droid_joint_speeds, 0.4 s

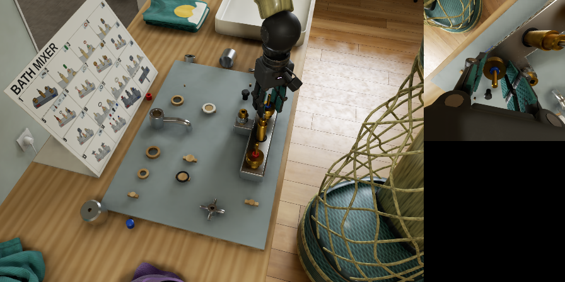R joints 115 31 29 132 -106 -41 3, 497 -169 86, 0 -1 -100, 100 7 0, 40. Torso joints 816. Camera 845 462 797, -18 -60 -78, -96 29 0

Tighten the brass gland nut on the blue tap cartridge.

[-0.19, 0.25, 0.26, 0.00, -0.01, -0.28, 1.91, 0.73, 0.000]
